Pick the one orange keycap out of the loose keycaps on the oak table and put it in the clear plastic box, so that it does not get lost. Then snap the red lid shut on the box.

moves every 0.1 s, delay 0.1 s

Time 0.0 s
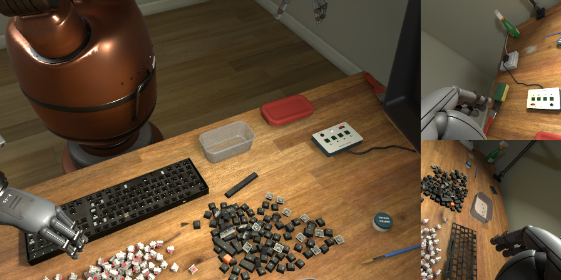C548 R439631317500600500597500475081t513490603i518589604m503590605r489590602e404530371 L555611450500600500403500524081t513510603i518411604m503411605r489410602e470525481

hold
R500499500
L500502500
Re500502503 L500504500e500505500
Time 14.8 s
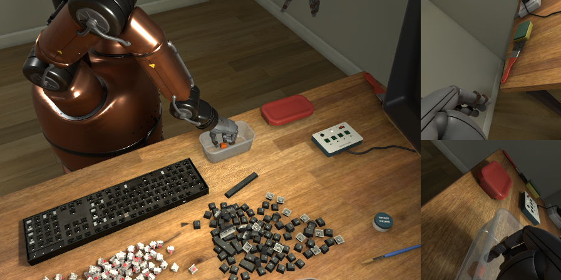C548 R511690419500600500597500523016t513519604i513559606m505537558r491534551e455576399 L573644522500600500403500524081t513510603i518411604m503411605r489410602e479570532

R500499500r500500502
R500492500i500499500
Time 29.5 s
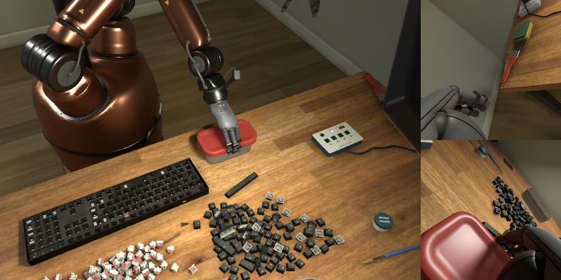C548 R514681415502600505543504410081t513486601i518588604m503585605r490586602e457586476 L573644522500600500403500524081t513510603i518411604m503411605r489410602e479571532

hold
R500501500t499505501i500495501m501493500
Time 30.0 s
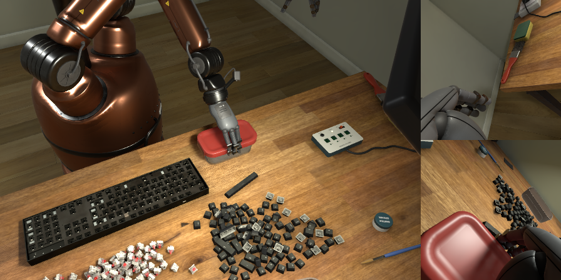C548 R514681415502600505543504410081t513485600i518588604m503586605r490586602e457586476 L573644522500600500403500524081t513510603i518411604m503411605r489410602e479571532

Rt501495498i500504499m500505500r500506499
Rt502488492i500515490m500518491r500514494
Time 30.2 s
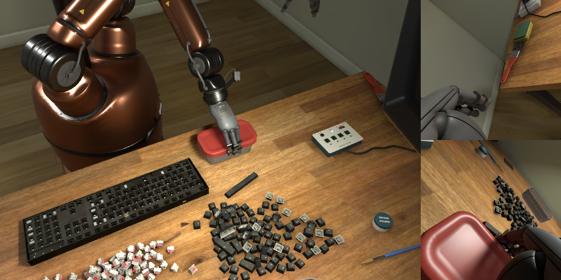C548 R514682415502600505543504410081t513483599i518591603m503587605r490588602e457586476 L573644522500600500403500524081t513510603i518411604m503411605r489410602e479571532

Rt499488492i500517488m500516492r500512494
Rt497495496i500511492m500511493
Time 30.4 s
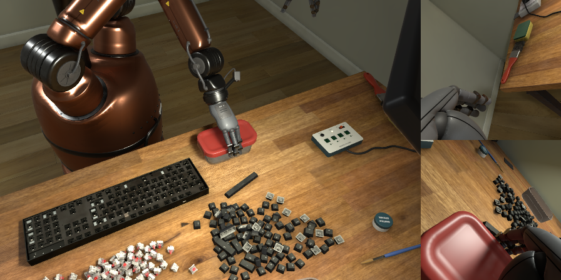C548 R514682416502600505543504410081t515476596i518597600m503597601r490595599e457586476 L573644522500600500403500524081t513510603i518411604m503411605r489410602e479571532

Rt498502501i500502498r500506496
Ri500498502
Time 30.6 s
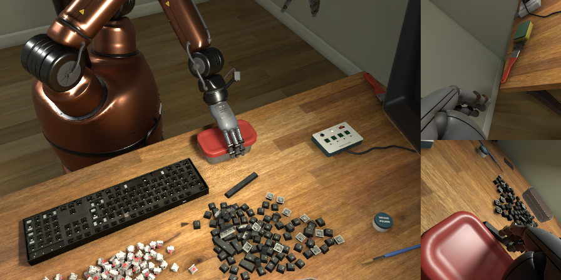C548 R514682416502600505543504410081t513472593i518605594m503603597r490600596e457586476 L573644522500600500403500524081t513510603i518411604m503411605r489410602e479571532

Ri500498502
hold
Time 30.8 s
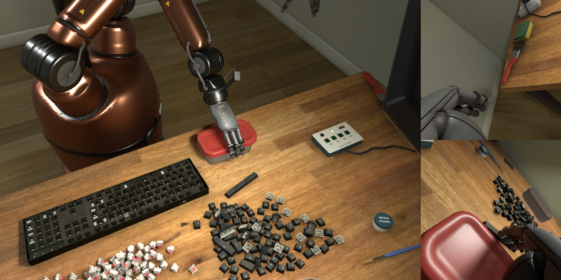C548 R514682416502600505543504410081t513476595i517603595m503603597r490603594e457586476 L573644522500600500403500524081t513510603i518411604m503411605r489410602e479571532

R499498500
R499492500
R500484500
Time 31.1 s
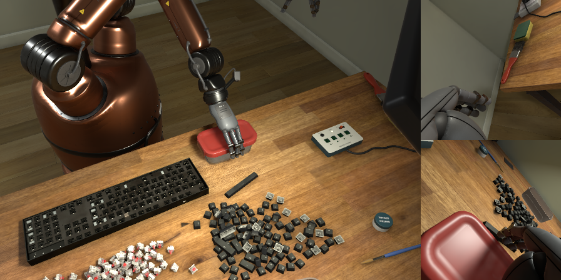C548 R514681415502600505543504410081t513476596i517603596m503603597r490604594e457586476 L573644522500600500403500524081t513510603i518411604m503411605r489410602e479571532

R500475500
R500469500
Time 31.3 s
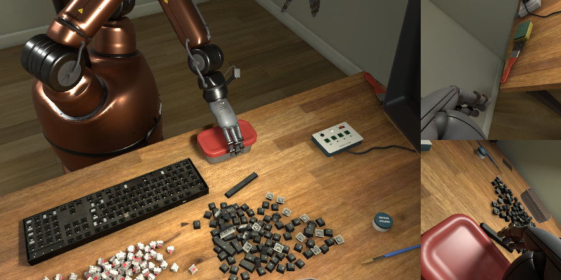C548 R514678415502600505543504410081t513476596i517603596m503603597r490604594e455585477 L573644522500600500403500524081t513510603i518411604m503411605r489410602e479571532

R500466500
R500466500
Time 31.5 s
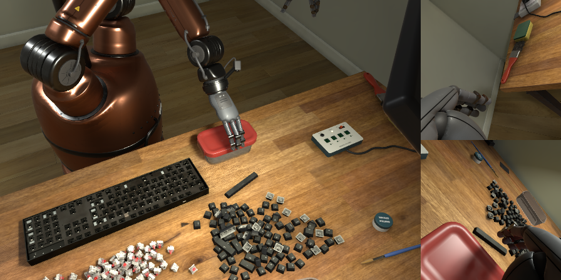C548 R514671415502600505543504410081t513476596i517603596m503603597r490604594e452582478 L573644522500600500403500524081t513510603i518411604m503411605r489410602e479571532

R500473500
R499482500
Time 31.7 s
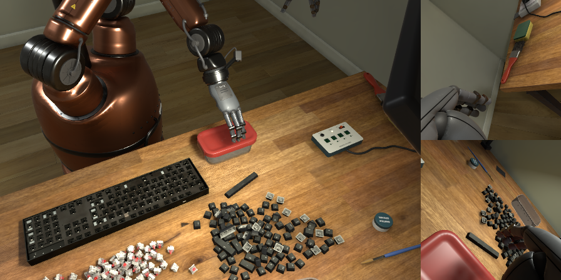C548 R514664415502600505543504410081t513476596i517603596m503603597r490604594e449580478 L573644522500600500403500524081t513510603i518411604m503411605r489410602e479571532

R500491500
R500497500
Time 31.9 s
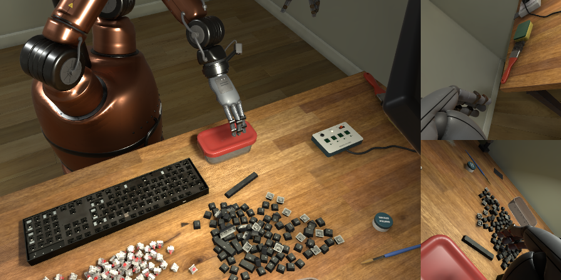C548 R514660415502600505543504410081t513476596i517603596m503603597r490604594e447579479 L573644522500600500403500524081t513510603i518411604m503411605r489410602e479571532

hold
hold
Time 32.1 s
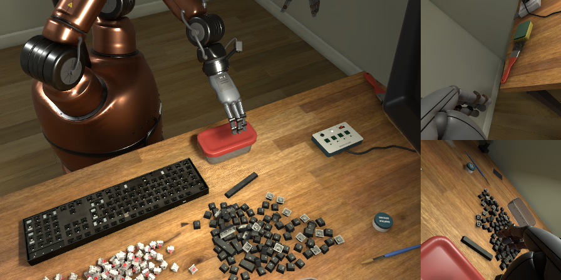C548 R514659416502600505543504410081t513476596i517603596m503603597r490604594e447579479 L573644522500600500403500524081t513510603i518411604m503411605r489410602e479571532

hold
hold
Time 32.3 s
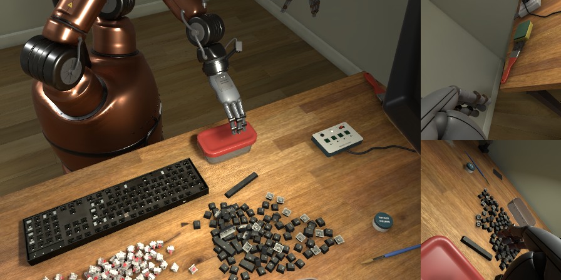C548 R514659415502600505543504410081t513476596i517603596m503603597r490604594e447579479 L573644522500600500403500524081t513510603i518411604m503411605r489410602e479571532

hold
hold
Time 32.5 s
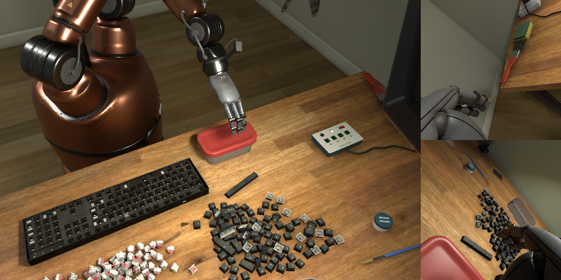C548 R514659415502600505543504410081t513476596i517603596m503603597r490604594e447579479 L573644522500600500403500524081t513510603i518411604m503411605r489410602e479571532

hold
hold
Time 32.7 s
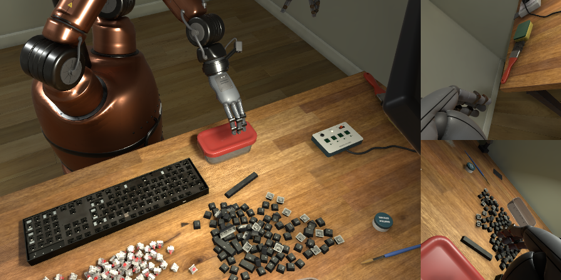C548 R514659415502600505543504410081t513476596i517603596m503603597r490604594e447579479 L573644522500600500403500524081t513510603i518411604m503411605r489410602e479571532

done
